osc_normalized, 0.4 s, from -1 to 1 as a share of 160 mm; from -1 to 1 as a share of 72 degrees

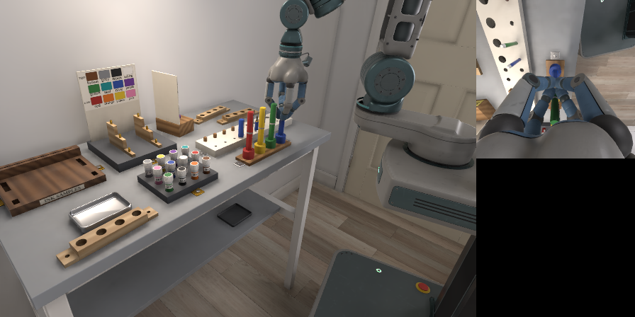R 461 48 102, 0 0 -100, -52 85 0, 1, tips 0 -10 157, 9 0 157, 0 10 157, -11 0 157. Base. Camera 173 850 408, 41 -77 -48, -87 -49 4

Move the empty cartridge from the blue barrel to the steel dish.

[0.000, -0.001, 0.102, 0.000, 0.000, 0.000, 1.00, 0.000, 0.000, 0.000, 0.000, 0.000, 0.000, 0.000, 0.000, 0.000, 0.000, 0.000, 0.000, 0.000, 0.000, 0.000]
